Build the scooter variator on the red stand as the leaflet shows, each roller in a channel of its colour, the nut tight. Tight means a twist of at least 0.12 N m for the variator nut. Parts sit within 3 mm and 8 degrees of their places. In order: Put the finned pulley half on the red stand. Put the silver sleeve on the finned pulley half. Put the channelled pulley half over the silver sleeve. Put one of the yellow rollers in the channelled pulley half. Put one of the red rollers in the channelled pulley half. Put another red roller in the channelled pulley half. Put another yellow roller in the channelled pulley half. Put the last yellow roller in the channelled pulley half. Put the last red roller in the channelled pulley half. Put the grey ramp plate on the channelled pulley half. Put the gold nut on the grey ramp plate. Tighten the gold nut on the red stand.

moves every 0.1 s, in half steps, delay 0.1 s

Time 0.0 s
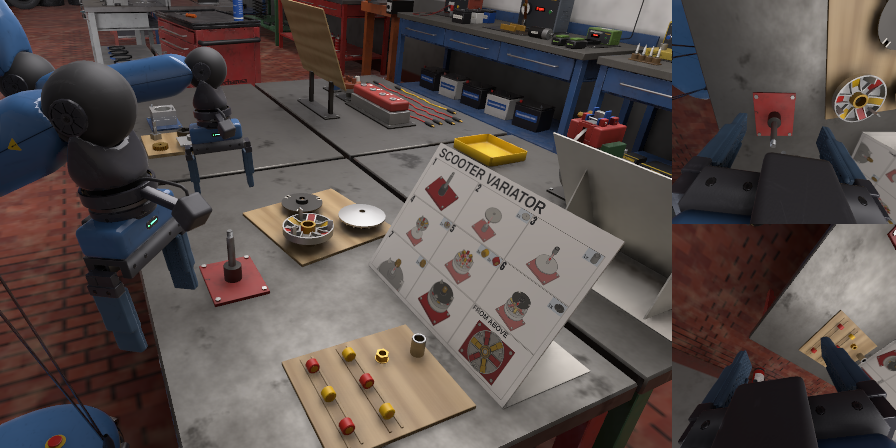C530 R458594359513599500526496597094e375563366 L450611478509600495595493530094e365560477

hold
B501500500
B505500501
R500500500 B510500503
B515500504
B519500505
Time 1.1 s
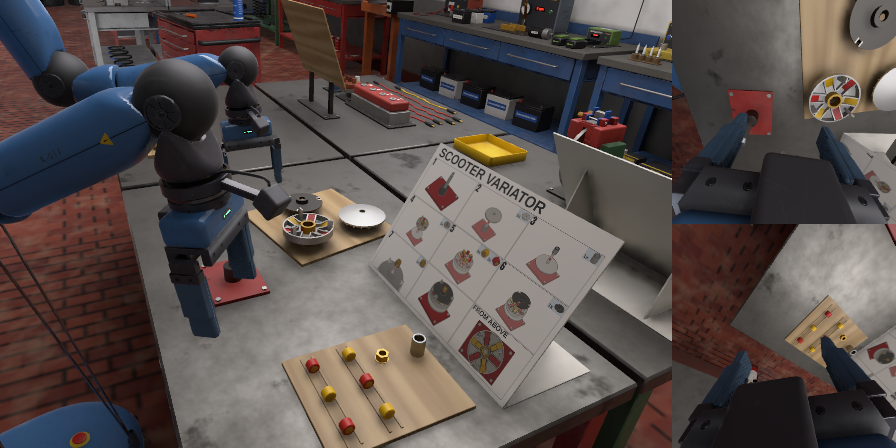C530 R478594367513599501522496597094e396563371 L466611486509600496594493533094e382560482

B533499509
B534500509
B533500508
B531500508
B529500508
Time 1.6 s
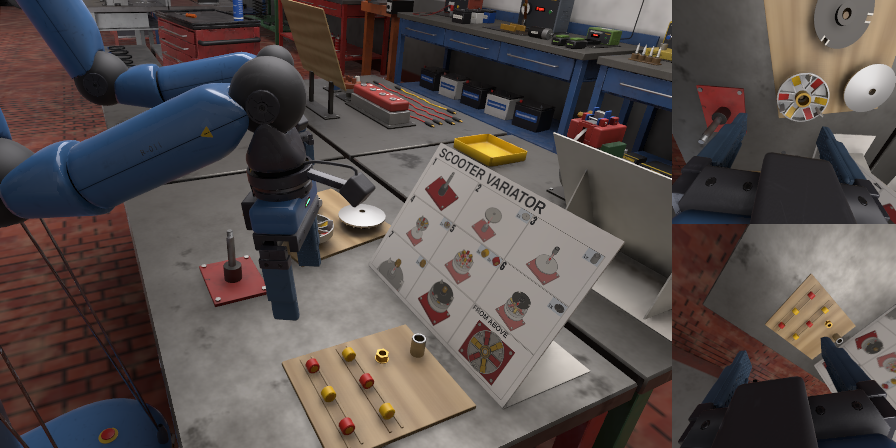C530 R498594375513599501519497598094e415563377 L483612493509600496593493536094e398560487

B526499507
B523499505
B519500505
B515500504
B510500503
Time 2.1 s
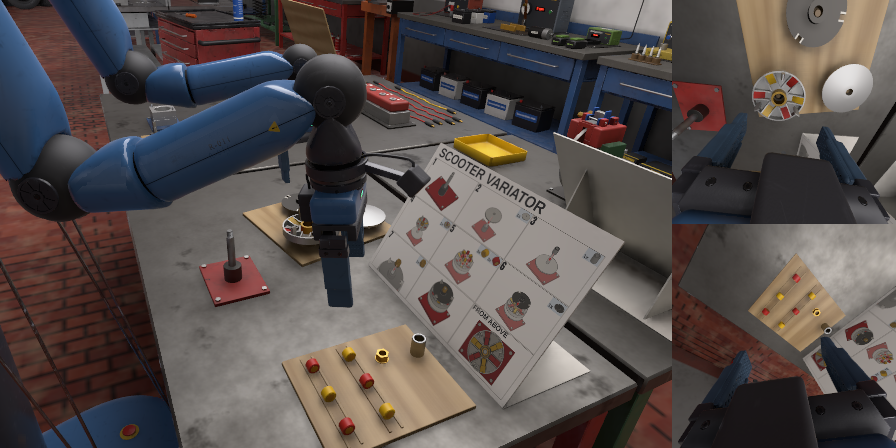C530 R511594381513599501517497598094e428562380 L493612499509600496592493538094e408560490

B506500501
hold
hold
hold
hold
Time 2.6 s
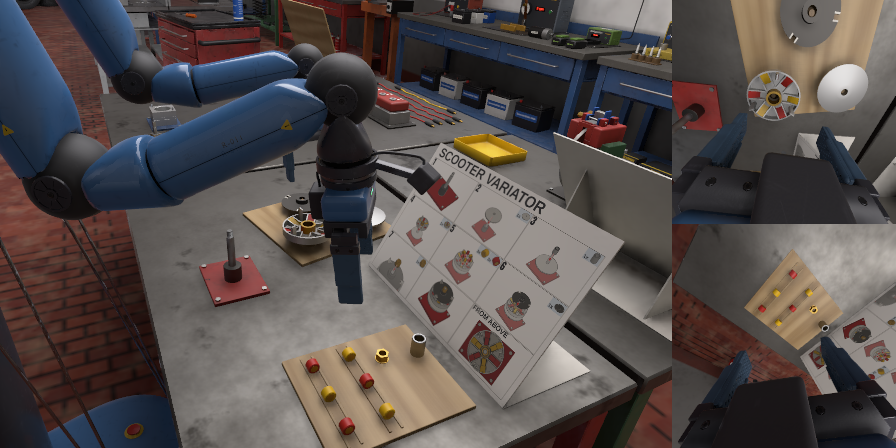C530 R512594381513599501517497598094e430562381 L494611499509600496592493538094e410560491

hold
hold
R502498524503514500500 L505494506500516500500
R502496547505532496494 L510488513500536497500
R502494567506544495500 L514482518500550497500
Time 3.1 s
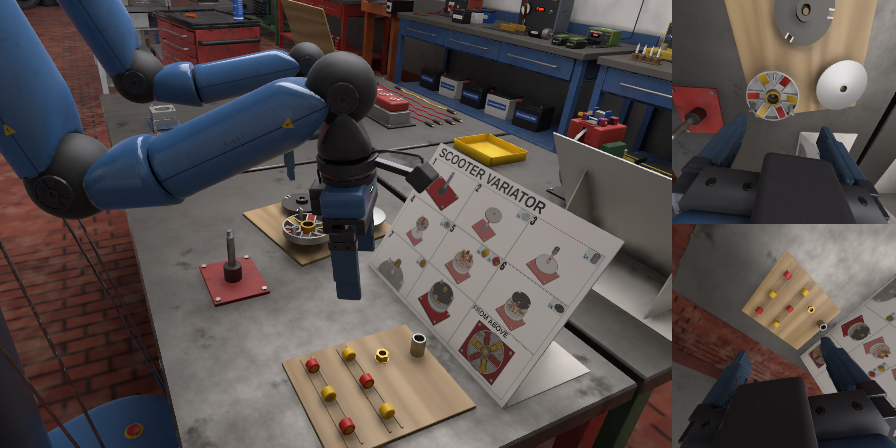C530 R513593386514599502528494596094e429563382 L495610501509599495596492526094e411559491

R504494581509554494489 L517480521500558497500
R505494586511558496500 L519480522501560496500
R506496588512558497485 L519482522499560494497
R506496588514558495500 L519480522499562494500
R506494588514558495496 L519480522500562493500
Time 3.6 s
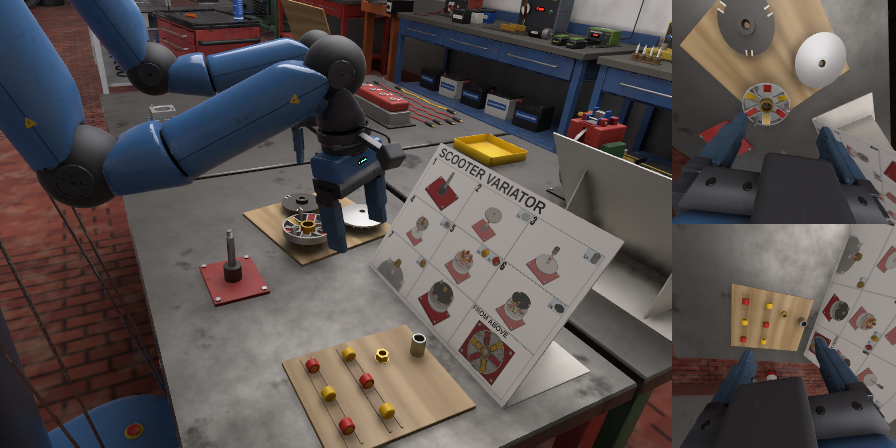C530 R514592410520598502573484566079e430562389 L500605507509599489594488469094e417556495

R506494588515558496500 L519480522500560493500
R507494586516558495496 L516482522500560493500
R509494584518556496500 L515484524502560491500
R509496584520556497496 L517482523500560490500
R509496584520556497500 L517482523500560490500
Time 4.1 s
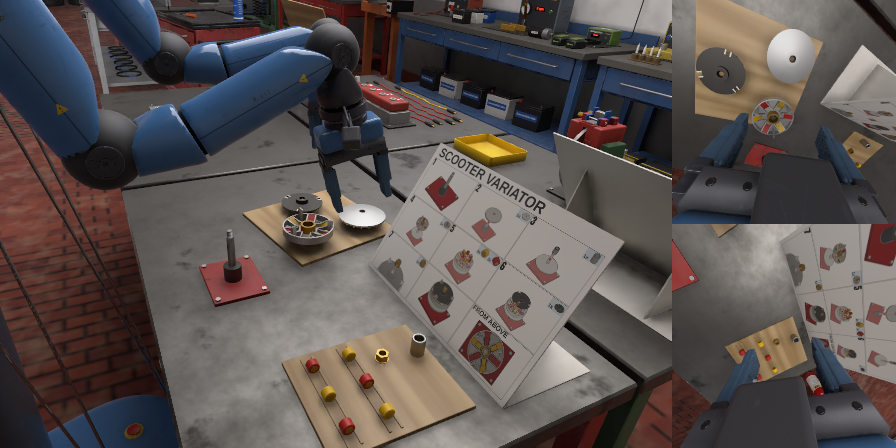C530 R517591434525597505596474515067e434559398 L505600513509598484560482422091e423552500

R510496583520556497496 L517484523501560488497
R511496581521556499500 L516486522500560487500
R510496580523556500495 L516484525500560487500
R508498579523556500500 L516484525502560487500
R509498577523556500496 L515486524502560484500
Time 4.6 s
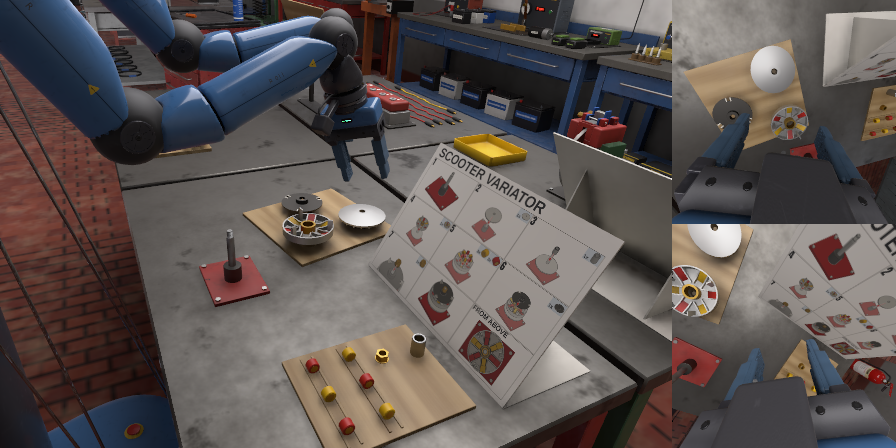C530 R519590455530595508590475464058e438556406 L509596519510597479511478403088e428547504

R509496577524554501500 L515486524502560484500
R509496574526554502496 L515486524501558486500
R508498572528554503500 L513486525502558484500
R509498567528552503496 L513488525503558482497
R510498566526552505500 L515490524502558481500
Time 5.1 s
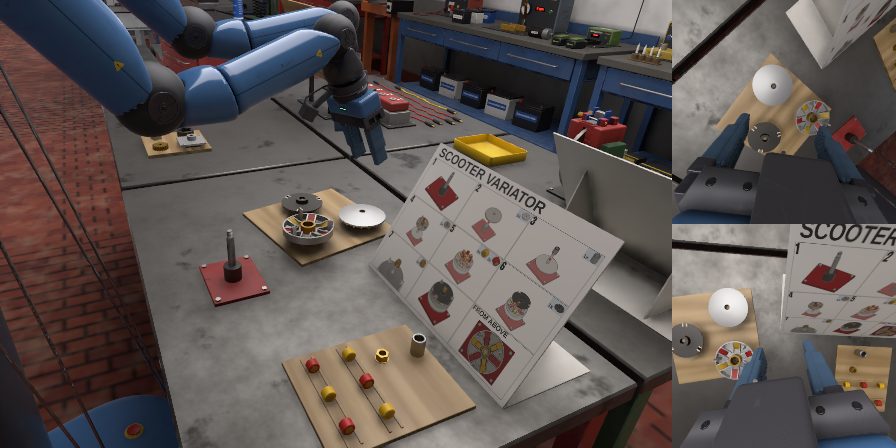C530 R522590478534593515554493416046e442548418 L514592526512596474448484416088e433541511

R510498566528552506496 L513488525502558481500
R510498563528552506500 L512490524503558480500
R509498554526548505500 L510490523503554482500
R506498532518528503500 L506494515503532490500
R501500508 L502498504501510496500
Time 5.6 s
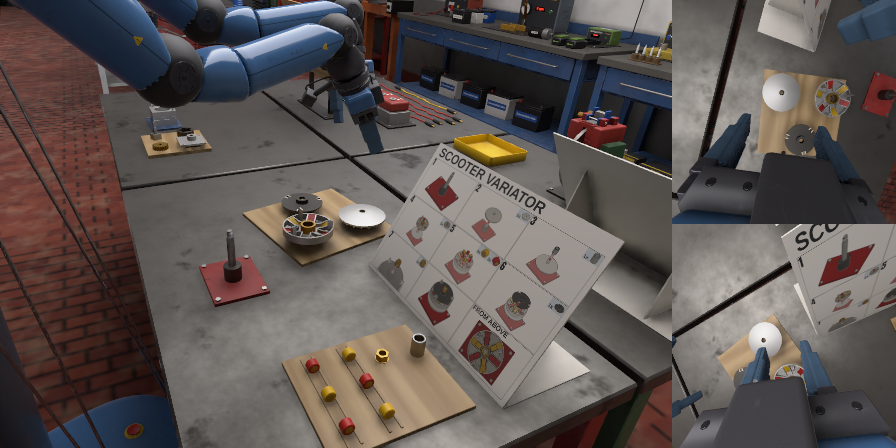C530 R525590493537591520514516402042e446541425 L517590533513594470414496450085e437535516

hold
R500498497500500500500
hold
R500498503501502498497 L502498501500502500500
R502500514506510499497 L504498505501512496500
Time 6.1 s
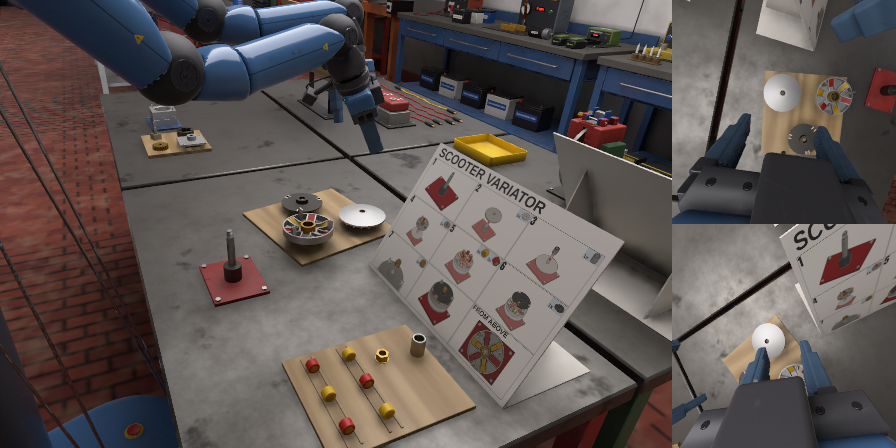C530 R525590493537590521513517402042e446541425 L517590532513594470413497451085e437534516

R504500521510518503500 L504496508500518493500
R502498514 L501498506501514496500
R499500504502504501500 L500498503
R498500499
hold
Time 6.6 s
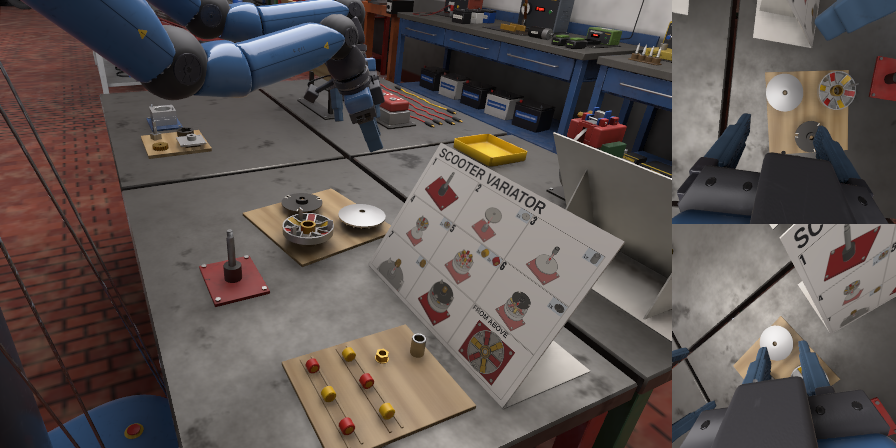C530 R526590496538590522504521402039e447540427 L518590534514594469409500459085e438533517

hold
hold
hold
R500502500 L500502500
R500510500e500512500 L498510499e498512499
R500522500e500524500 L498522499e498526499
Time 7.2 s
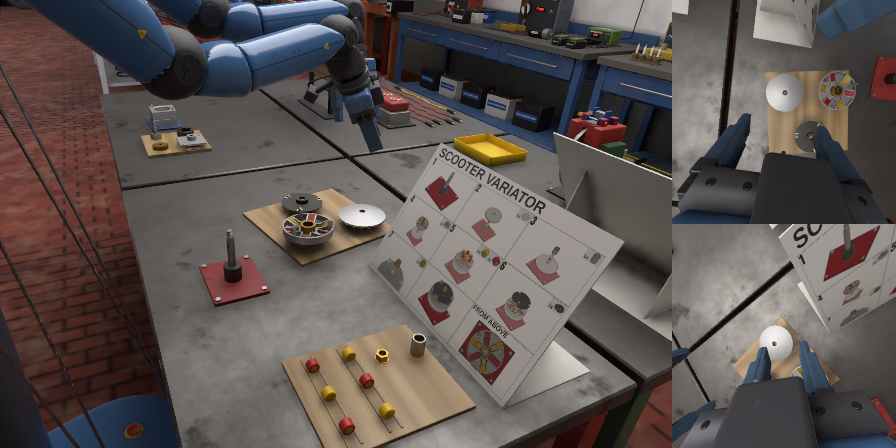C530 R526591496538590522505522402039e447541427 L518591534514594469409500459085e438534517

R498532499e498536499 L500534500e500536500
R500540500e498542499 L502542501e500540500
R500552500e500544500 L500550500e500544500
R500552500e500542500 L500550500e500542500
R500544500e500542500 L500544500e500542500
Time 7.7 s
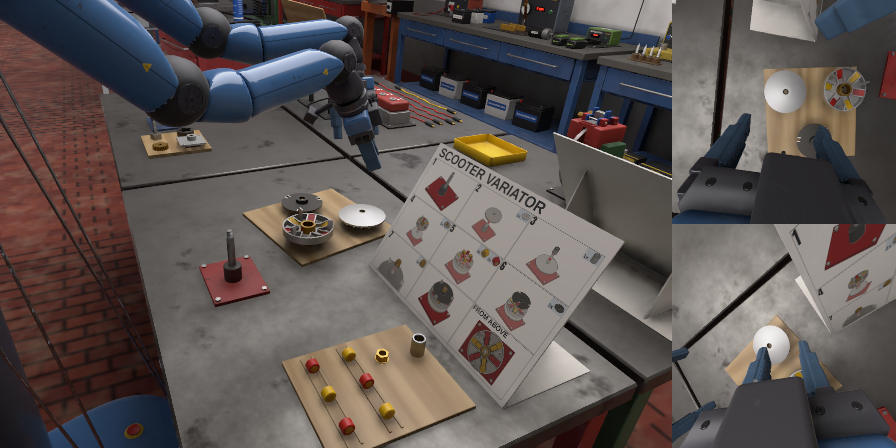C530 R526602496538590522505521402039e447549427 L518602534514594469409500459085e438543517

R500542500e500542500 L500542500e500542500
R498542499e500542500 L498542499e500542500
R498536499e498542499 L500538500e498542499
R500540500e500542500 L500540500e500542500
R500542500e500542500 L500540500e500542500
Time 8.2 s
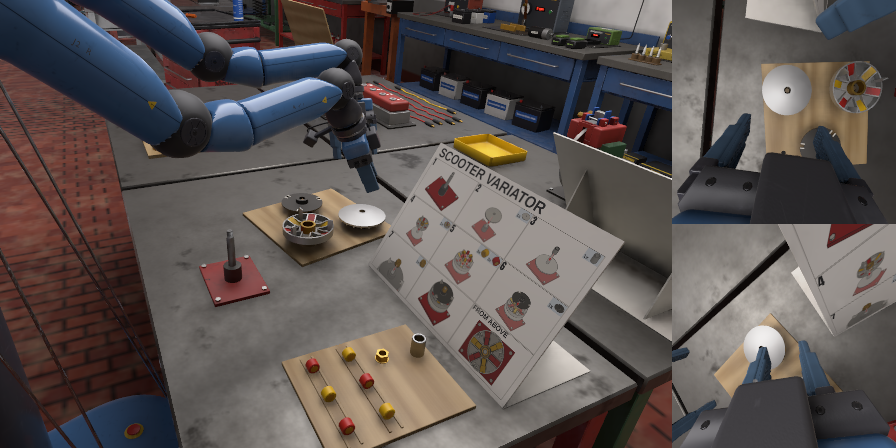C530 R526615496538590522505521402039e447564427 L518615534514594469409500459085e438557517

R500540500e500542500 L500540500e498542499
R500542500e500542500 L500542500e498542499
R500542500e500542500 L498542499e498542499
R500538500e498542499 L498538499e498542499
R500538500e498542499 L500538500e500542500
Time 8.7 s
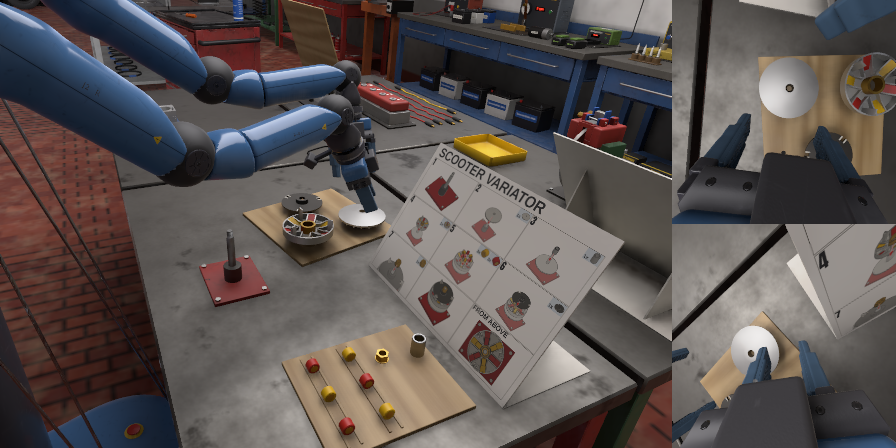C530 R526627496538590522505522402039e447575427 L518627534514594469409500459085e438569517

R497540500e498544499 L500540500e500542500
R497534500e498542499 L500534500e500544500
R500524500e500536500 L500522500e498538499
L500510500
hold
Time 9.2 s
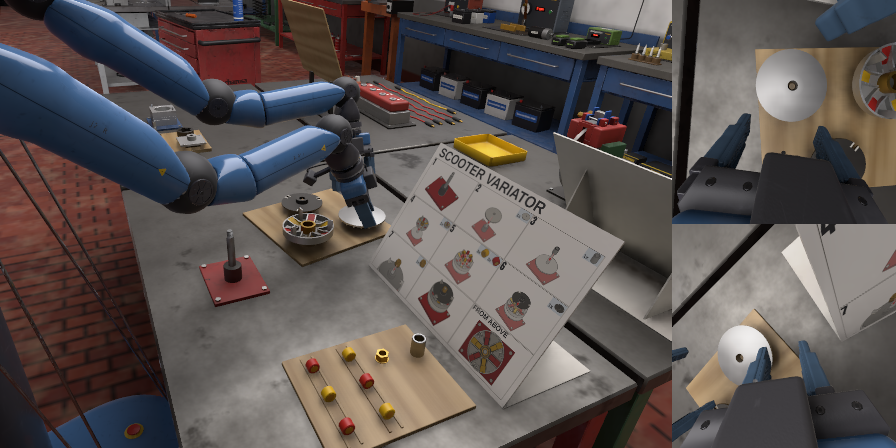C530 R526635496538590522505521402039e447585427 L518635534514594469409500459085e438578517

R498500499 L498500499
hold
hold
R500504503500500500486 L500504500500500500497
R500518507 L498518499
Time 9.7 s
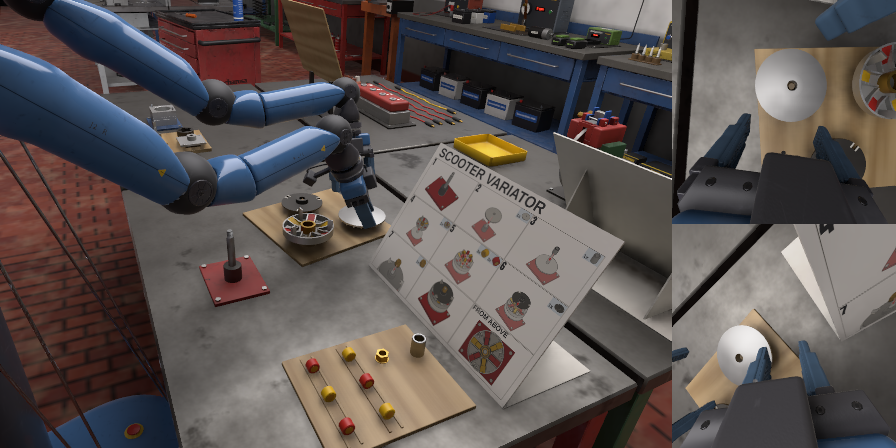C530 R526635496538590522505522402039e447585427 L518635534514594469409500459085e438578517

R498530513501500498475 L498532496
R496536515 L498538496
R498536513 L500538497498498499500
R498534509 L500536497
R500532507 L500530497
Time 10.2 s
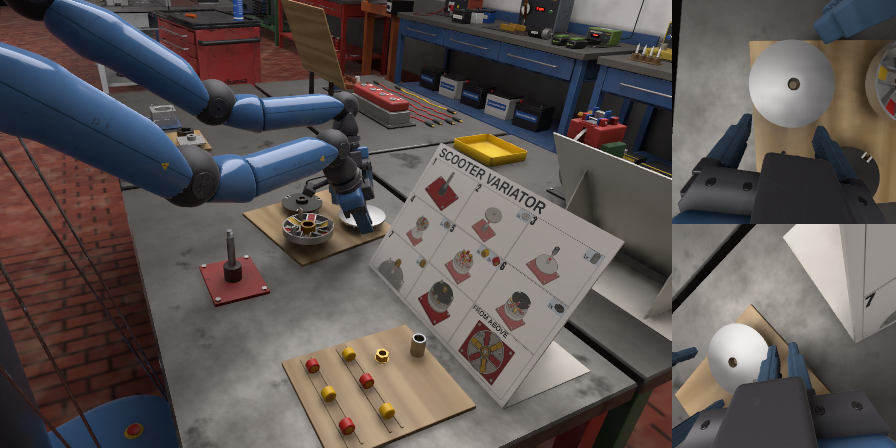C530 R525644499538590522505522403014e447583429 L518644533514594468409500459082e438578517

R500522507 L500520493
R498510509 L502512491
R498504509 L500506490
R498500509 L500502490501500498496
R498498509 L500500490
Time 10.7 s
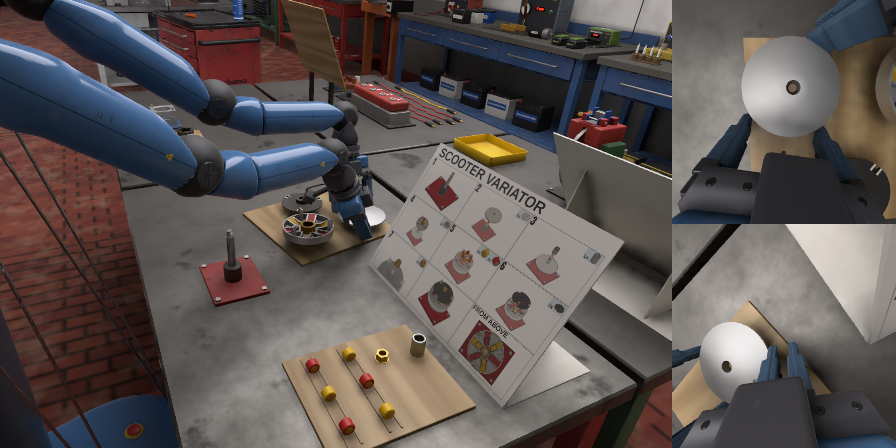C530 R525648501538590522505522402014e449579432 L518648531515594469409500459082e438579516

R497496510 L498500489500500500495
L500500487
R497496510
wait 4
R497494510 L501498488
R497484510e502484504 L501488488e506484499
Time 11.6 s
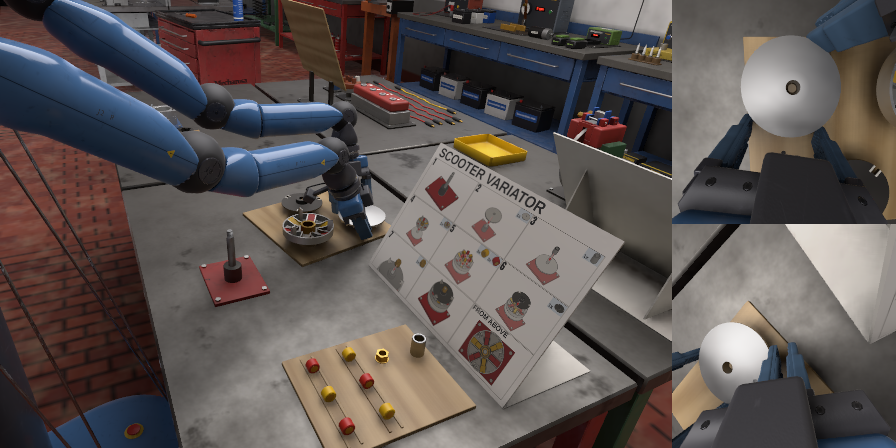C530 R525648501538590521504521402012e449578433 L518648531515594470409501458080e437580515

R497470510e502468504 L501474488e503470500
R497456510e500458503 L501460488e503458500
R496448509e499458502 L500452487e501458498
R497438510e497460500 L500442487e500460497
R496446512e499458502 L500450487e501460498
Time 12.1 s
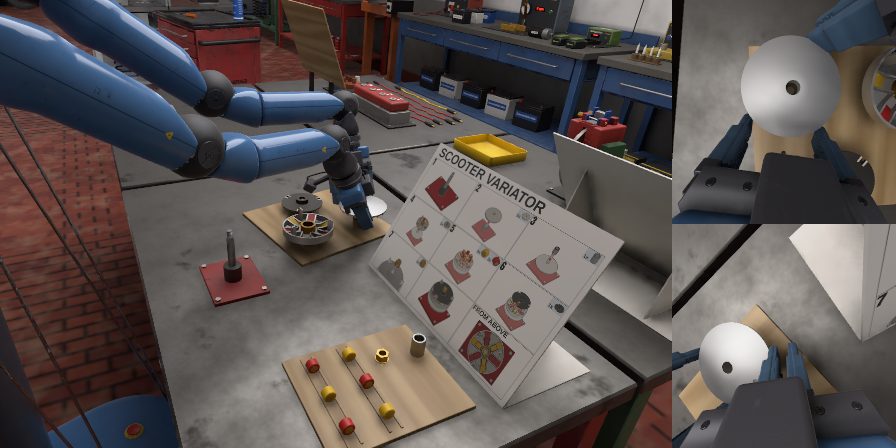C530 R526639501538590521504521402012e449568432 L518639531515594470409501458080e437570515

R496450512e500456503 L501456488e501458498
R497454510e500456503 L501458488e503456500
R497452510e500456503 L501454488e501456498
R497452510e500456503 L500456487e501456498
R496452512e500456503 L500456487e503456500
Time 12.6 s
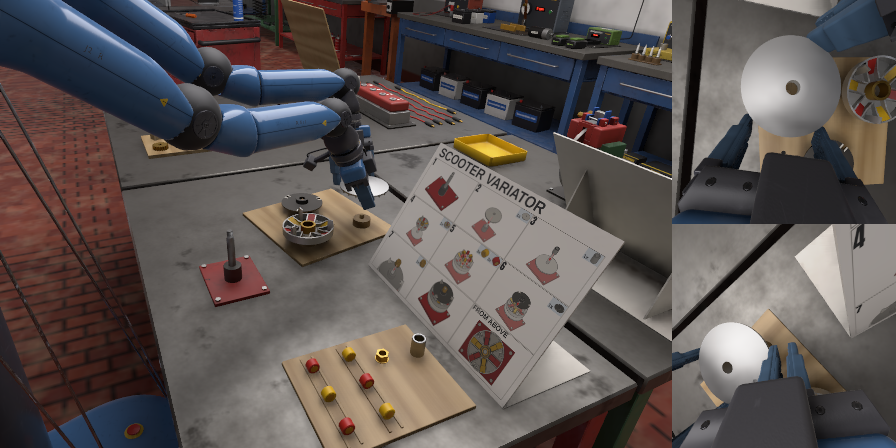C530 R526626501538590521504521402012e449556432 L518626531515594470409501458080e437558515

R496452512e500456503 L500456487e503456500
R497452510e500456503 L501456488e503456500
R497454510e500456503 L501458488e503456500
R496456512e500456503 L501460488e503456500
R496464512e502452504 L500468487e504454501
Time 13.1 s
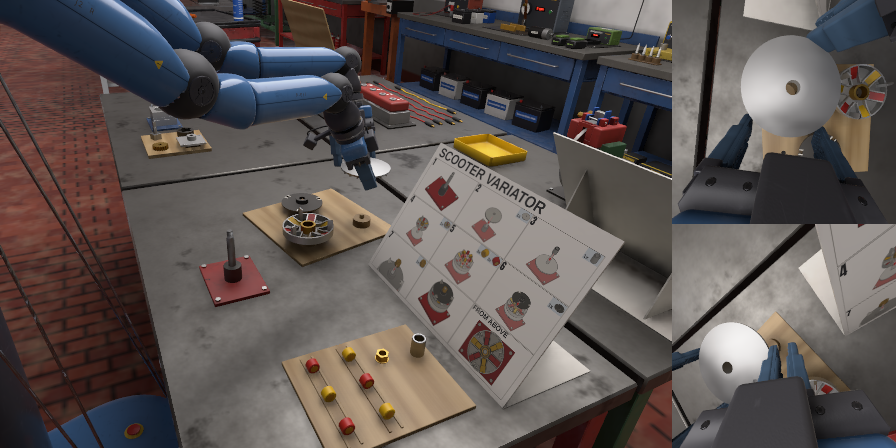C530 R526615501538590520504521402012e449547432 L518615531515594470409501458080e437548515

R497476510e502466504 L500480487e503470500
Re500488503 Le503490500
hold
R498494513
hold
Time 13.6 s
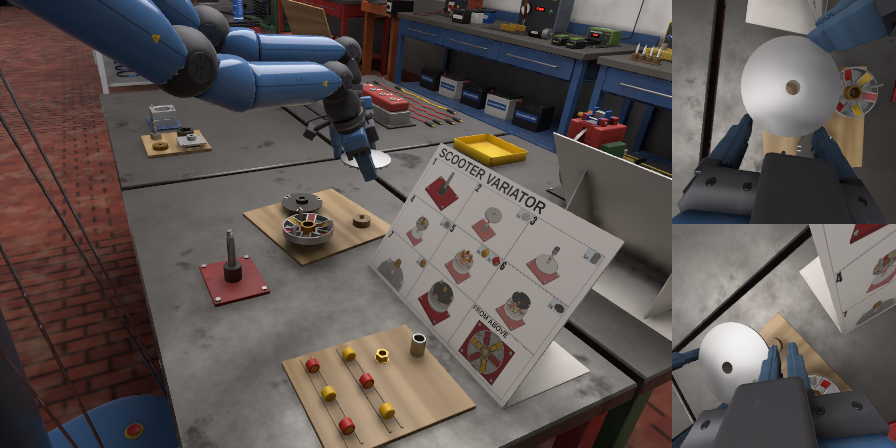C530 R525611501538590520504520402012e449540433 L518611531515594470409501458080e437542515

hold
R482494501 L486498472
R464496488 L468500456
R446498472 L452504438
R436498459 L440504427
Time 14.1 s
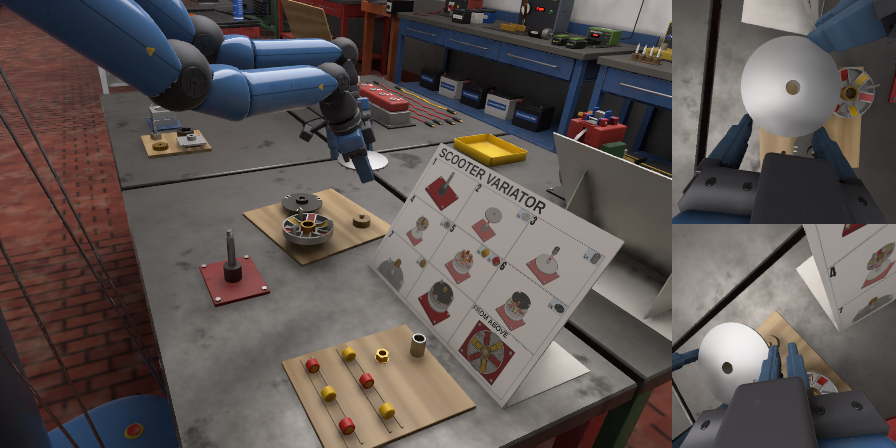C530 R522612499538590520504520402012e445546429 L515612528515594471410501457080e433548512

R426500452 L432506421
R425502450 L429506418494504501500
R423504449 L429508418
R423504449 L427508417
R425504450 L429506418
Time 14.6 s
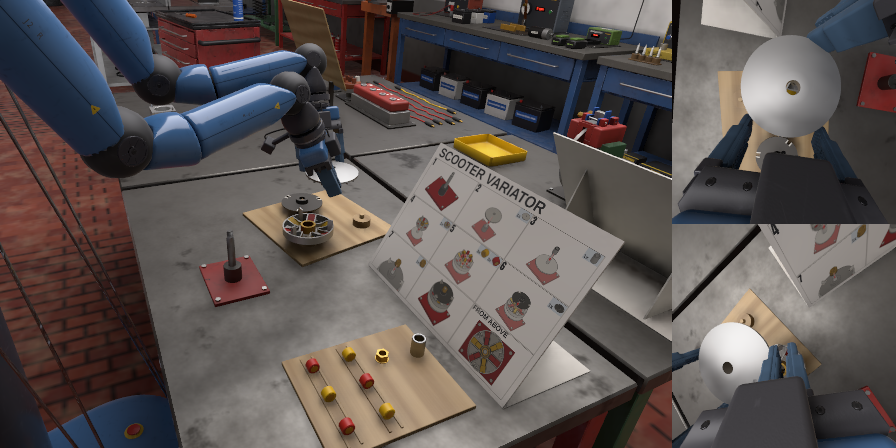C530 R502613480538590520504520402012e424568407 L494613509515595471409501458080e409567498

R423502449 L429506418
R423502449 L426506419
R423504449 L426506419
R423504449 L427506417
R425504450 L429506418
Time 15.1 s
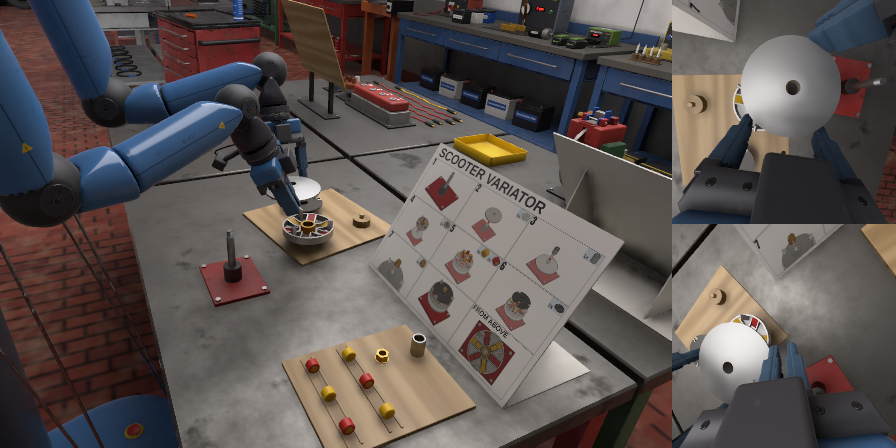C530 R482615462538590520504520402011e406574388 L474615491515595471409501458080e387574489

R425504450 L429506418
R425502450 L430506420
R433502456 L436506426
R439502464 L442504434
R454500478 L458502446
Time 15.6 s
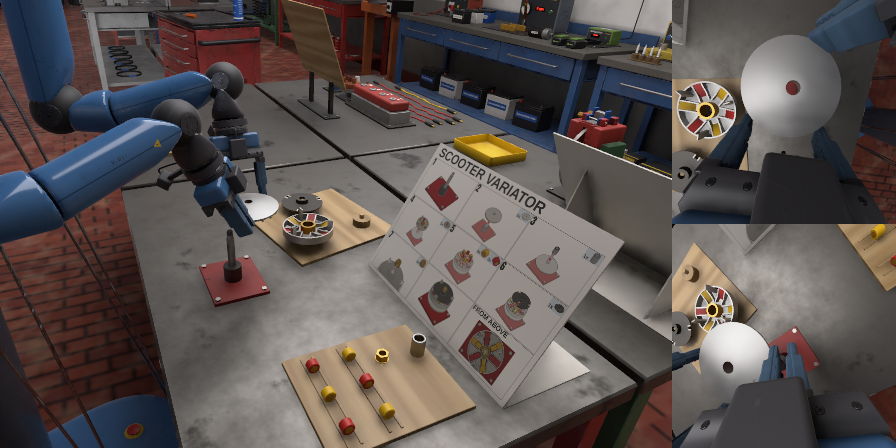C530 R463618445539590520504520402011e391573369 L455617474514595471409501458080e366574485

R472498491 L475500461
R486496505 L491500473
hold
hold
hold
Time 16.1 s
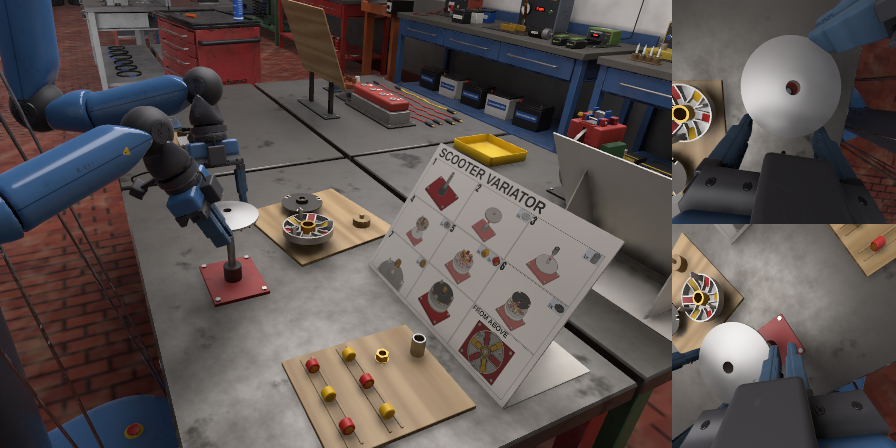C530 R457618440538590519504519402011e388572364 L450618469514595471409501458080e362574486

R499508514504496501500 L502510491
R500522513503496500500 L502526494491502498500
R500524513 L502530494
R499522512 L502526494
R500520510 L503522492
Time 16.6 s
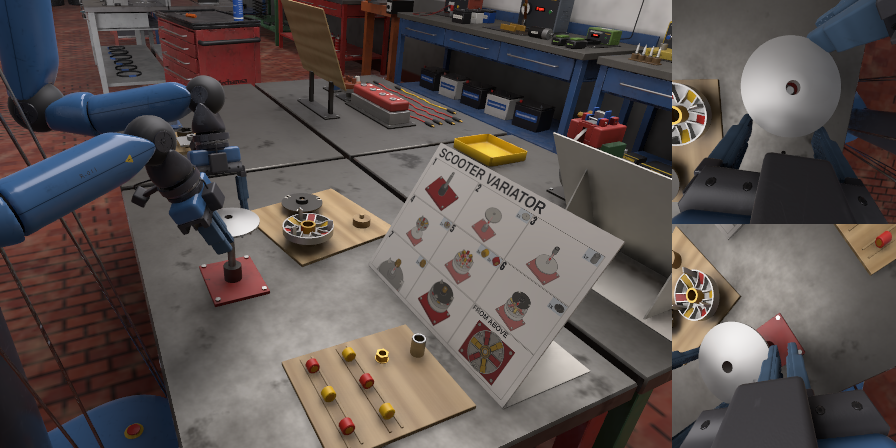C530 R457623440538590519505519402012e388572364 L450624470514594469409500458080e362574485

R500518510 L503520492
R500516510 L502518491
R500516510 L502518491
R500524510 L502526491
R500532510 L502534491
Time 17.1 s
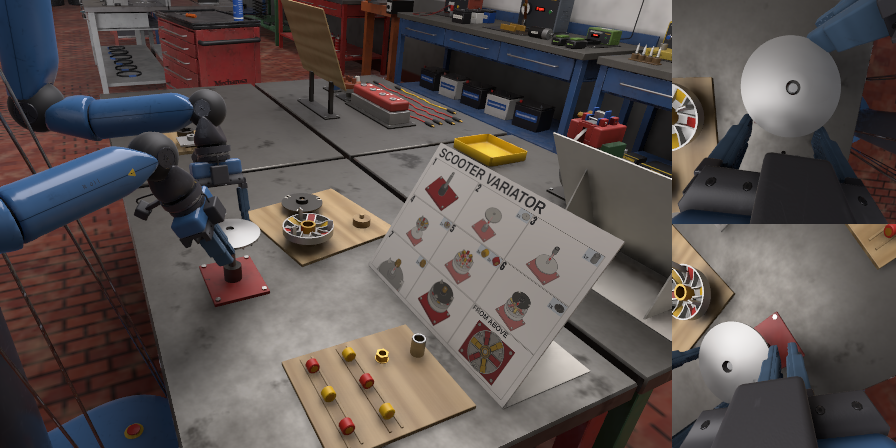C530 R457630441538590519505519402012e388572364 L450630470514594469409500458080e362574485

R500540510 L503542492
R500542510 L503544492
R500538510 L503540492
R500530510 L503532492
R500522510 L503524492
